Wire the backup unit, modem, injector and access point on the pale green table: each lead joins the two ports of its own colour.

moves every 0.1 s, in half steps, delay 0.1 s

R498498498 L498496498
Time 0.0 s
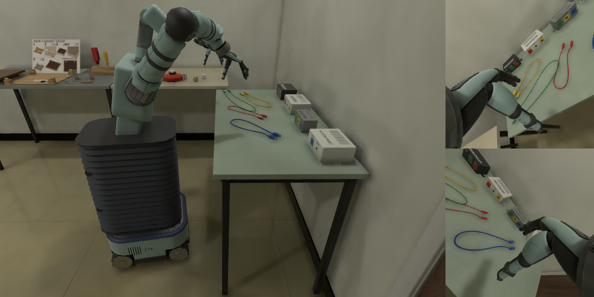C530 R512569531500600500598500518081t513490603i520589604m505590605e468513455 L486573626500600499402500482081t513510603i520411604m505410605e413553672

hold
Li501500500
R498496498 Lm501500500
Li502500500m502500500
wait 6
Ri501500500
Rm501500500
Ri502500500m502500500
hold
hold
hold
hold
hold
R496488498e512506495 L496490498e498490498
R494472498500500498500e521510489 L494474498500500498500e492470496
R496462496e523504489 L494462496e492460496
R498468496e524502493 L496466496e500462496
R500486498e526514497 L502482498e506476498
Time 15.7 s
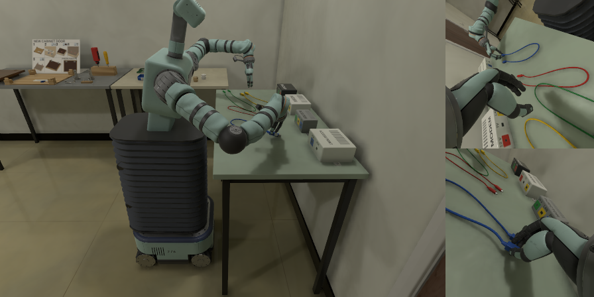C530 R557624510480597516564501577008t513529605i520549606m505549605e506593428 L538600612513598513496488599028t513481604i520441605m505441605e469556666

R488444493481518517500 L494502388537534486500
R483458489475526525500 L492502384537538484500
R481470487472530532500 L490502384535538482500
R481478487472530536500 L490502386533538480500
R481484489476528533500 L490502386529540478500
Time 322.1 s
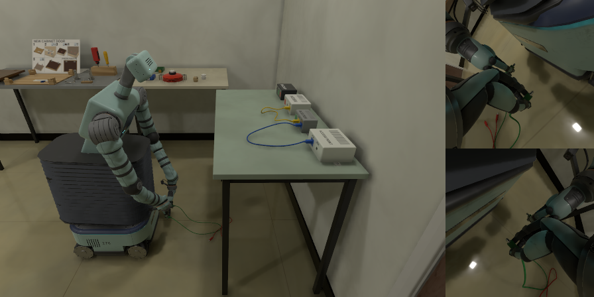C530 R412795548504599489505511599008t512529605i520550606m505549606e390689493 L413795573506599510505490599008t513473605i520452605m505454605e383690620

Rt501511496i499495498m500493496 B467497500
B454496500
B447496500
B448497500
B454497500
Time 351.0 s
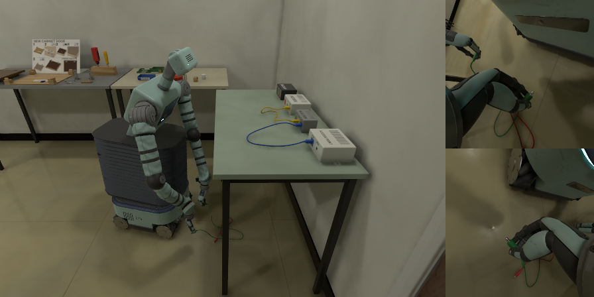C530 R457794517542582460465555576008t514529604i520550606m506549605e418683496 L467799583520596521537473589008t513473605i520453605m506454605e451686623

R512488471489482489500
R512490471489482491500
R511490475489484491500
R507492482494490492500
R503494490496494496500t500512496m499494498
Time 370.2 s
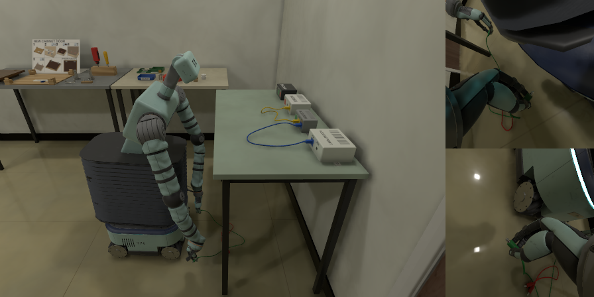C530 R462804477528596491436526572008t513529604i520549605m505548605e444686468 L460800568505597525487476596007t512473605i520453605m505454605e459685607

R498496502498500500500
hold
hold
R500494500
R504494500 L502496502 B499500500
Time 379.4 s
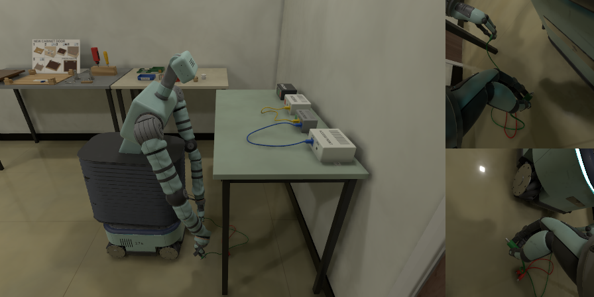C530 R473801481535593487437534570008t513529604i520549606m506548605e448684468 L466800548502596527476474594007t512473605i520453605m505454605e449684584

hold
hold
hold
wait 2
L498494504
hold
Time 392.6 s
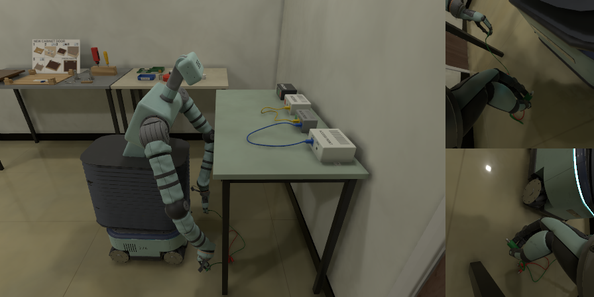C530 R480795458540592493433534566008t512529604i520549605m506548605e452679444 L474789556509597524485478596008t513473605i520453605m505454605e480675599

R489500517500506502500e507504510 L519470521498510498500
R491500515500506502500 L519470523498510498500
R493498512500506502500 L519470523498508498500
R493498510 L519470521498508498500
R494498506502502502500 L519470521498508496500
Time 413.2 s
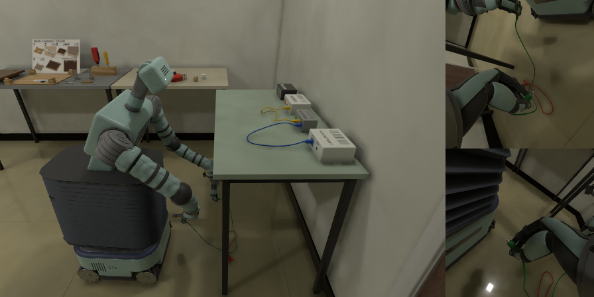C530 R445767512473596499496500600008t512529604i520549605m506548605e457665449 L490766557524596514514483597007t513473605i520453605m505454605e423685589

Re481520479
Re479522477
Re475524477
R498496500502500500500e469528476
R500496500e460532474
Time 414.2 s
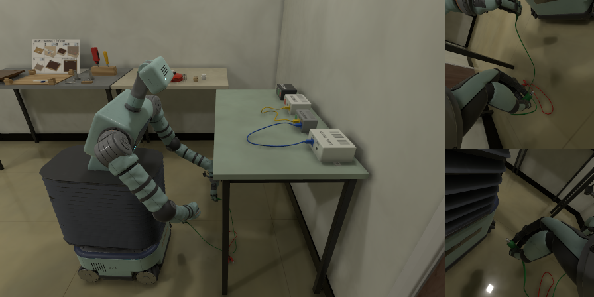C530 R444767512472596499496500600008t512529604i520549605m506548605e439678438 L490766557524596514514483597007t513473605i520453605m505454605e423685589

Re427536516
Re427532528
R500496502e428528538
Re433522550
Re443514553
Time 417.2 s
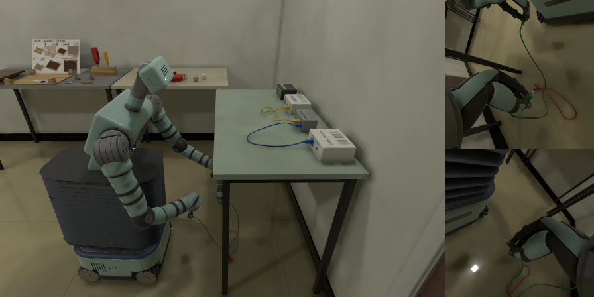C530 R455758512497600492487507599008t513529605i521549606m506549605e417688441 L500757540525596511527483595007t513473605i520453605m505454605e435682580

R508488498500498496500 L503488478502504502500
R510486499498498496500 L503488476
R512484499498496494500 L505488476500504500500
R514484497500496494500 L505488476
R514486497500496496500 L505486474500502502500
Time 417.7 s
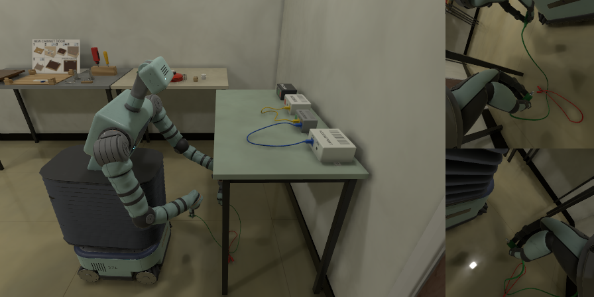C530 R458755512501600491485509598008t513529605i521549606m506549605e419688440 L501755534524597511530482594007t513473605i520453605m505454605e438682577

R512484497500496496500 L503486476500504502500
R510484497500496494500 L503488476
R510486499500496494500 L505488476500502500500
R510488499500498496500 L503488478500504502500
R508490498500498496500 L503488480
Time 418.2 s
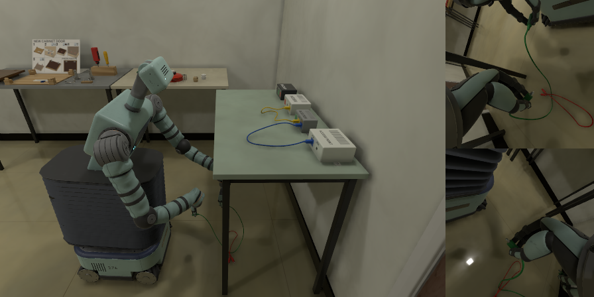C530 R461752511506599491481510598008t513529605i521549606m506549605e421687439 L502752527523597510532482593007t513473605i520453605m505454605e441680573

R506492498 L501490486
R504492500 L500492492
L500494496500502500500
hold
hold
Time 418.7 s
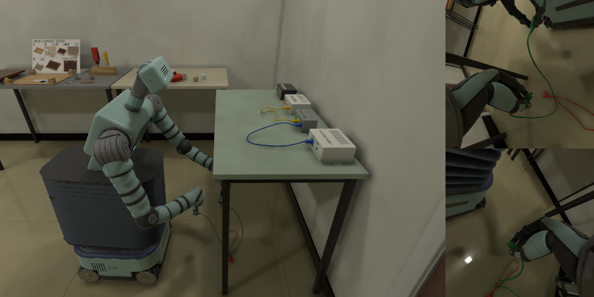C530 R463751511507599491481511598008t513529605i521549606m506549605e422687439 L503751524522597510534483592007t513473605i520453605m505454605e443680571

hold
L498496500
hold
L498494500
R500492500 L498490500
R500488500 L498488502
R502486500500498500500 L498486502
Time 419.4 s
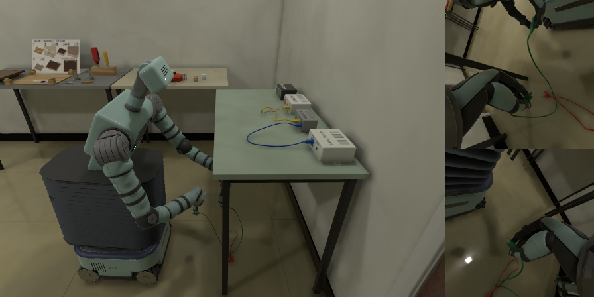C530 R463750511507599491481511598008t513529605i521549606m506549605e422687439 L503750524522597510535483592007t513473605i520453605m505454605e443680571

R502484500 L498484502
R502484500 L498484502
R502484500 L498484502
R500484502 L500482500
R500484502500498500500 L500484500
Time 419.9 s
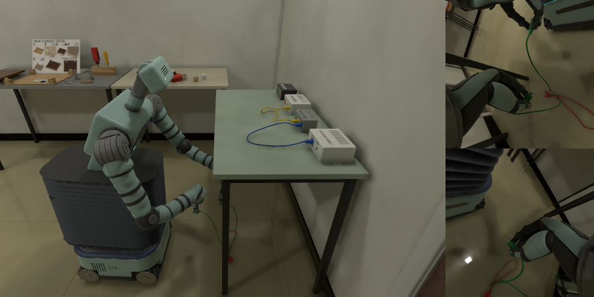C530 R464747511507599491480511597008t513529605i521549606m506549605e423686438 L503747524522597510535483592007t513473605i520453605m505454605e442680573

R502484500 L498484500
R502484500 L498484502
R502484500 L498482502
R502484500 L498482502
R502484502500498500500 L500484502
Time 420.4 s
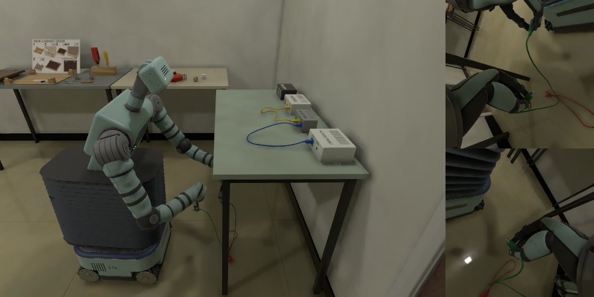C530 R465743511507599491479511597008t513529605i521549606m506549605e424686437 L503743525522597510535483592007t513473605i520453605m505454605e442680574

R502484502 L500484500
R500484500 L498484500
R500484500 L498484502
R502484500 L498484502
R502486500500498498500 L498484500
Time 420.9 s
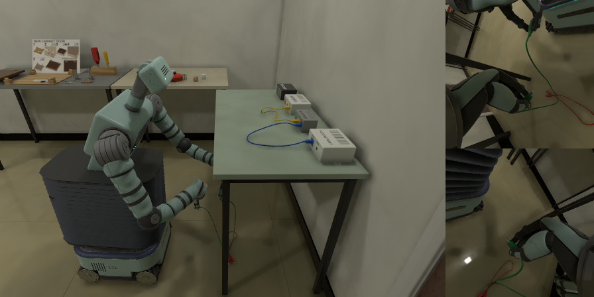C530 R465740511507599491478510597008t513529605i521549606m506549605e425685437 L503740525522597510535483592007t513473605i520453605m505454605e442680576

R502484500t502511496m499495498 L498482500
R502484502 L498482502
R502484502 L498484502
R500484500 L500484502
R500484500500498500500 L500484502
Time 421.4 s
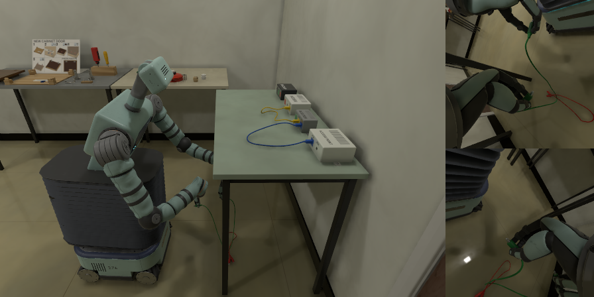C530 R466736511508599491477511597008t513529604i521550606m505549605e426685436 L503736525522597510535483592007t513473605i520453605m505454605e442680577

R502486502 L498486500
R502488500 L498488500
L498490500
R498494500
hold
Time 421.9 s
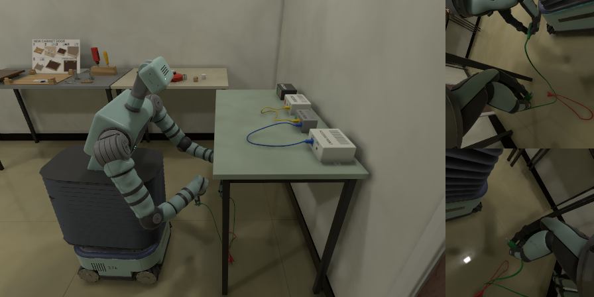C530 R467734511508599491477511597008t513529604i521550606m505549605e427684436 L503734525522597510535483592007t513473605i520453605m505454605e442679578

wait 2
R500496500 L500494500
R500494498
R500492498 L498492498
R502490498 L498488498
R502488498 L498488500
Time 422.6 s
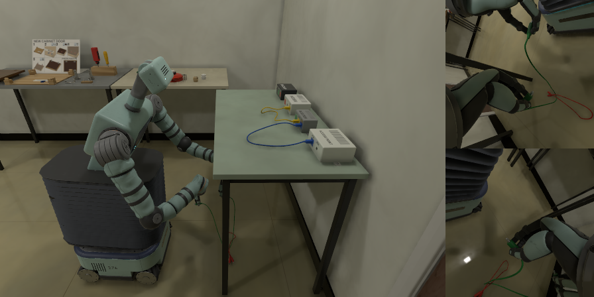C530 R467733511508599491477511597008t513529604i521550606m505549605e428684436 L503733525522597510535483592007t513473605i520453605m505454605e442679578

R502486498 L500488500
R502486498500500502500t501511497i499495498 L500488498
R502486498 L498486498
R502486498e500502504 L498486498
R502486500e500502504 L500488500
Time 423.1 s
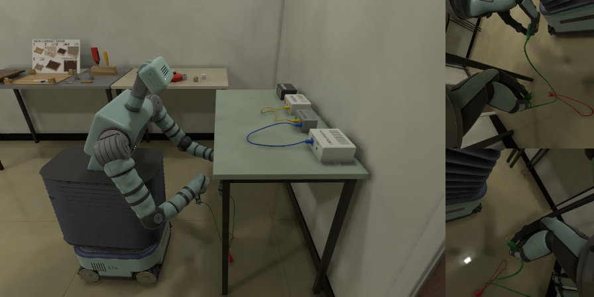C530 R468730511507599491476510597008t513529604i521549605m505549605e429683435 L503731525522597510535483592007t513473605i520453605m505454605e442679579

R502488500 L500488500
R502488498 L498486498
R500488498 L498488498
R500488498 L500488498
R500492498
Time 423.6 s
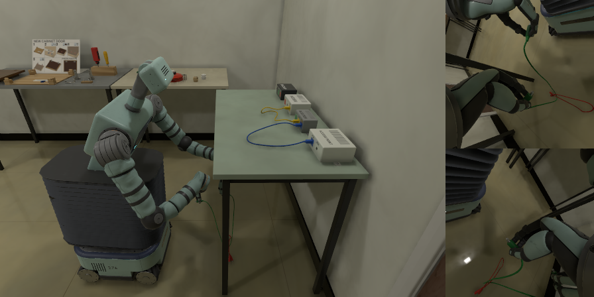C530 R468728511507599491476510597008t513529605i521550605m505549605e430683435 L503728525522597510535483592007t513473605i520453605m505454605e443679579

R500494500 L498494500
hold
hold
hold
hold
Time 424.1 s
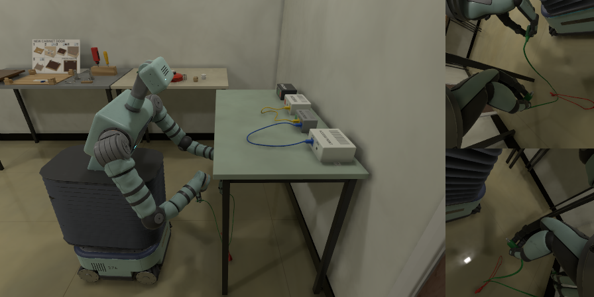C530 R469727510507599491476510597008t513529605i521550605m505549605e430683435 L503727525522597510535483592007t513473605i520453605m505454605e443679579

L498496500500498498500
hold
L500496500500500500500
hold
L498496498
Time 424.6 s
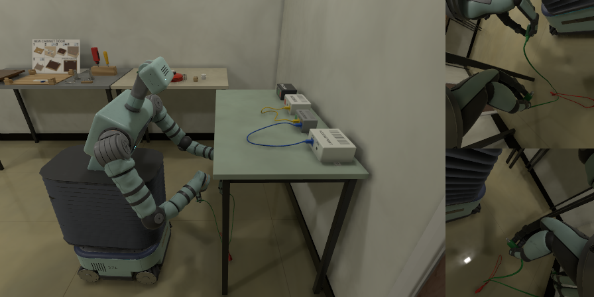C530 R469727510507599491476510597008t513529605i521550605m505549605e430683435 L503727525523597510534483592007t513473605i520453605m505454605e443679579

hold
hold
R498496498 L498494500
R500494498
R500492500 L500492500
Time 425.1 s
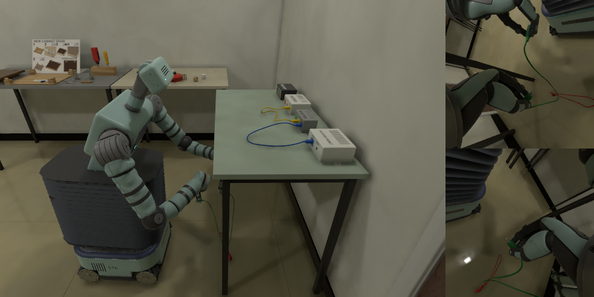C530 R469727510507599491476510597008t513529605i521550605m505549605e430683434 L503727524522597510534483592007t513473605i520453605m505454605e443679579

R500490500 L500490500
R498490500 L498490500
R498490500 L498488500
R500488498 L498488498
R500488498 L498488498e502500492
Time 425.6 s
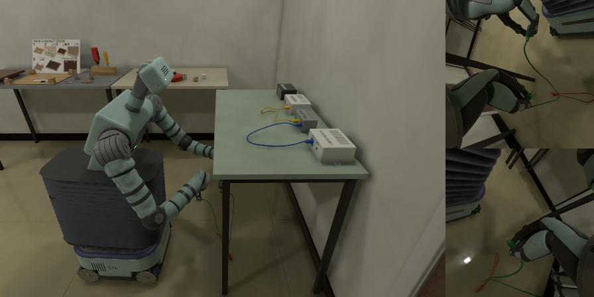C530 R469725510507599491476510597008t513529605i521550605m505549605e430683434 L503725524522597510534483592007t513473605i520453605m505454605e443678580

R500488498 L500488500
R500488500 L500488500
R500488500 L498488500
R500488500 L498488498
R500490498 L498488498
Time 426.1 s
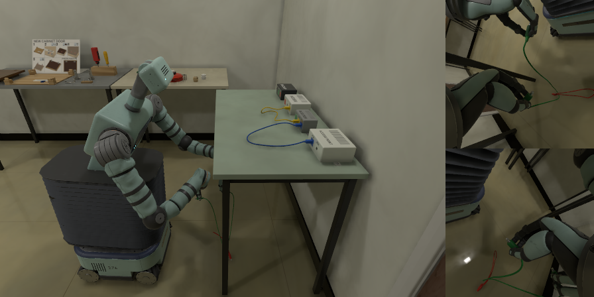C530 R469722510507599491476510597008t513529605i521550605m505549605e431682434 L503723524522597510534483592007t513473605i520453605m505454605e443678580

R500490498 L498488500
R500488498 L498488500
R498488500t500511496i498495498 L498488498
R498490500 L498490498
R500490500 L500490500
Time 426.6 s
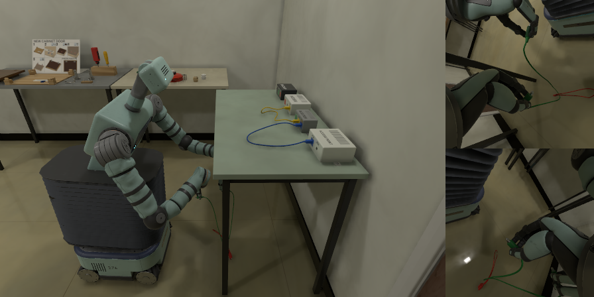C530 R469720510507599491476510597008t512529604i520550605m505549605e432681433 L503721524522597510534483592007t513473605i520453605m505454605e444678580

R500490500 L500490500
hold
hold
hold
hold
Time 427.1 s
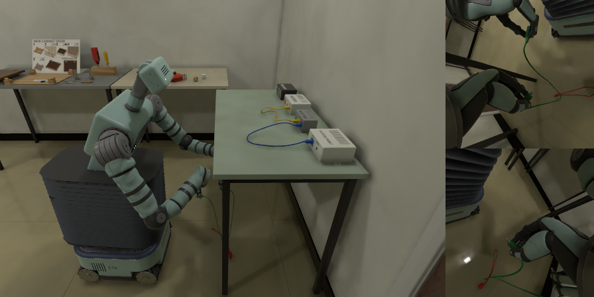C530 R469719510507599491476510597008t512529604i520550605m505549605e433681433 L503720524522597510534483592007t513473605i520453605m505454605e444677580

hold
L498496500
hold
hold
hold
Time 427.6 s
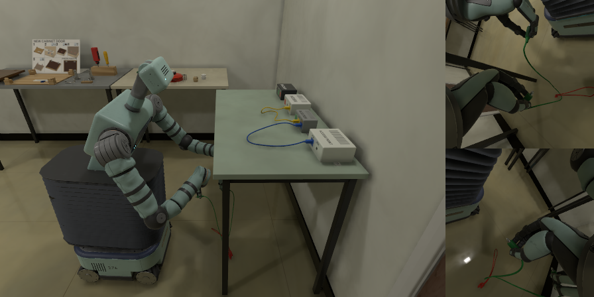C530 R469719510507599491476510597008t512529604i520550605m505549605e433681433 L503720524522597510534483592007t513473605i520453605m505454605e444677580

hold
hold
hold
hold
hold
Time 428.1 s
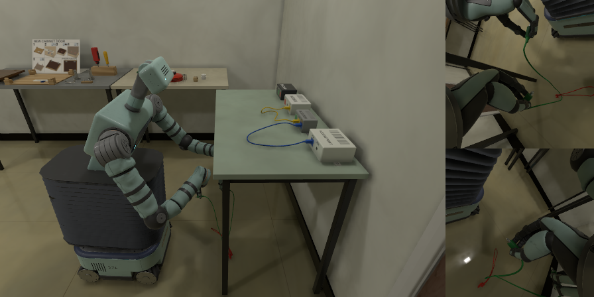C530 R469719510507599491476510597008t512529604i520550605m505549605e433681433 L503720524522597510534483592007t513473605i520453605m505454605e444677580

hold
hold
hold
hold
hold
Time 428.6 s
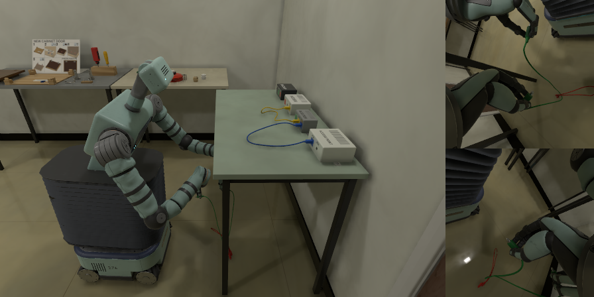C530 R469719510507599491476510597008t512529604i520550605m505549605e433681433 L503720524522597510534483592007t513473605i520453605m505454605e444677580

hold
hold
R498498500 L498498500
R498502500 L498502500
R498508500 L498508500
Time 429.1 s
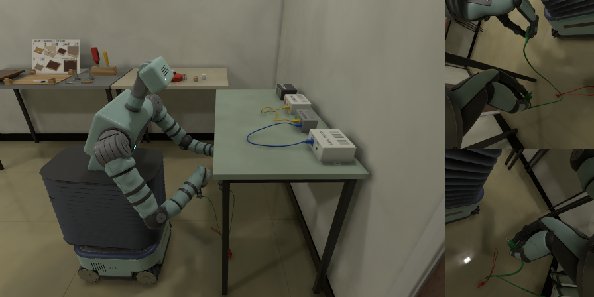C530 R469720510507599491476510597008t512529604i520550605m505549605e433681433 L503720524522597510534483592007t513473605i520453605m505454605e444678580

R496512500500502498500 L496512502
R496516500 L496514502
R496518500 L498516500
R498518502 L498518500
R498518502 L496518502
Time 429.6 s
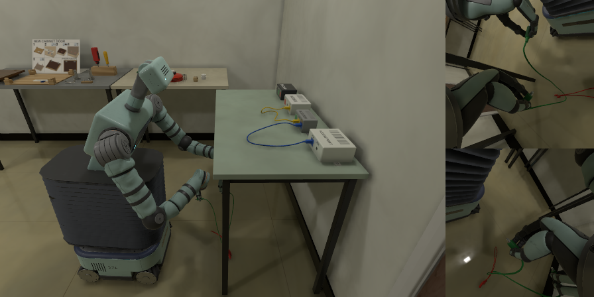C530 R469725510508599491477511597008t512529604i520550605m505549605e431682433 L503725524522597510534483592007t513473605i520453605m505454605e443678580

R496518500 L496516502
R496518500 L496516502
R496516502 L496518502
R496516502 L496518502
R498516500 L496516500
